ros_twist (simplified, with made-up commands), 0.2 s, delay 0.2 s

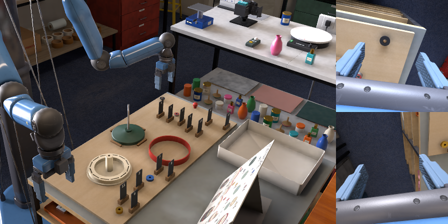R 672 -402 241, 0 0 -100, 0 100 0, 94. L 384 510 101, 0 0 -100, 0 100 0, 94. Base. Camera 1406 -932 1066, -48 69 -54, 80 59 6

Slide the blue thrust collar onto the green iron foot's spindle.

right_twist: {linear: {x: 0.000, y: 0.000, z: 0.000}, angular: {x: 0.00, y: 0.00, z: 0.00}}
right_gripper: {position: 0.094}
left_twist: {linear: {x: 0.000, y: 0.000, z: 0.000}, angular: {x: 0.00, y: 0.00, z: 0.00}}
left_gripper: {position: 0.094}
cmd_vel: {linear: {x: 0.118, y: 0.043}, angular: {z: 0.00}}
